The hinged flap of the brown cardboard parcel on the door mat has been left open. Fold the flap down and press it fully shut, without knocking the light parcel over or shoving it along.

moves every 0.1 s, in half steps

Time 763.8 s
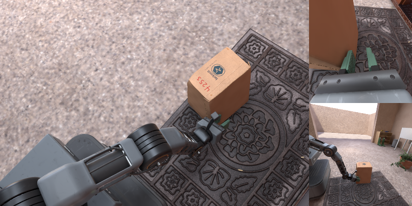C569 R537781334568545558572472437032e476680287

R483506524
R494500509500498500500
hold
hold
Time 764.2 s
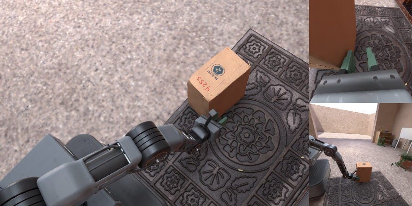C569 R536782336567545559573473438032e475681288

hold
R500500503
R498500504
R496500505
R495500503
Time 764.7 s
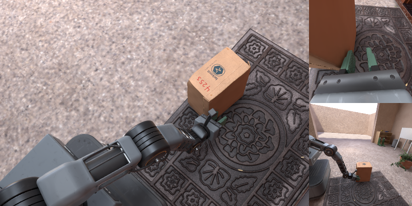C569 R535782336567545559573473438032e474681289

R495500503
R498500504
R498500504
hold
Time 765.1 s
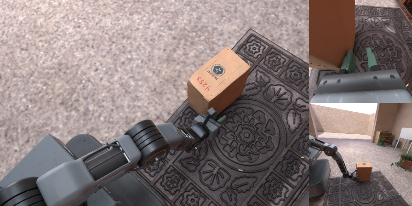C569 R534782337567545559573473438032e474681289

R497500502
R498500504
R498500504
R497500502
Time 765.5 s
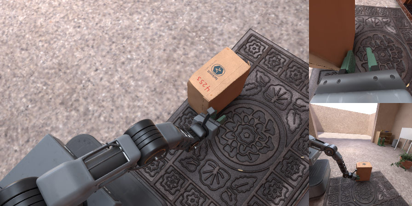C569 R534782338567545559573473438032e473681290

R497500502
R498500504
R496500505
R500500500
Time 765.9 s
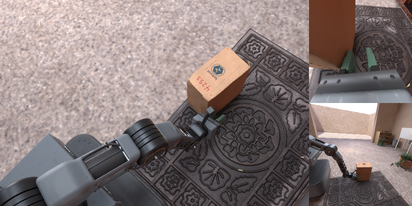C569 R533782338567545559573473437031e473681290

hold
hold
hold
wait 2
R496484473
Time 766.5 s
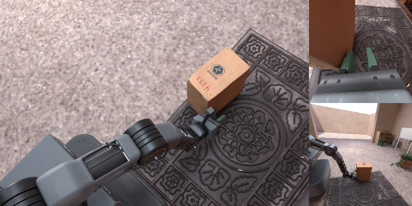C569 R533782338567545559573473438032e473681290

R492468447500500500540
R488452430500500500540
R480442426500500500540
R472432426500500500540
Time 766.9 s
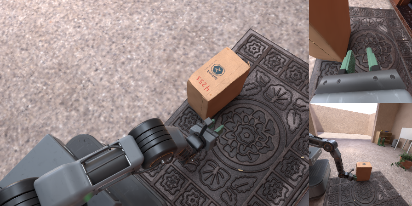C569 R530771323567545559573473437038e480667286

R470430430500500500540
R473436441500500500540
R478446455500500500540
R486468473500500500534
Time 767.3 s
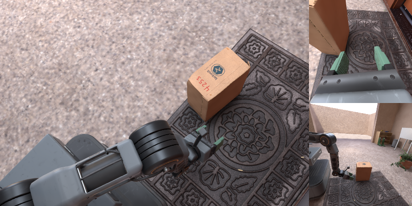C569 R524758312567546559573473437074e484652281

hold
hold
hold
hold
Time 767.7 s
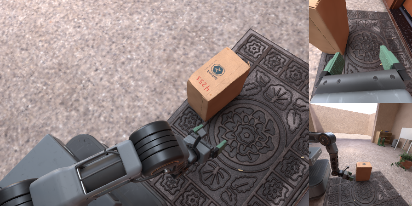C569 R524758312567546559573473438094e484651280

hold
hold
hold
hold
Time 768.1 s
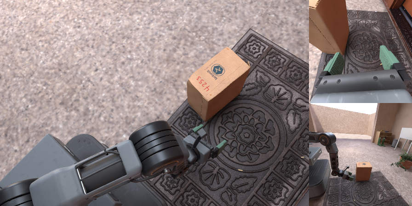C569 R524758312567545559573473438094e484651280

hold
hold
hold
hold
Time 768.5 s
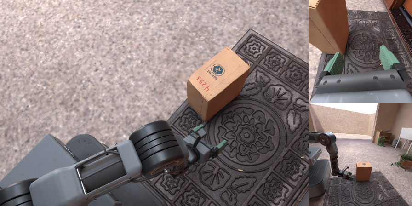C569 R524758312567545559573473438094e484651280

done
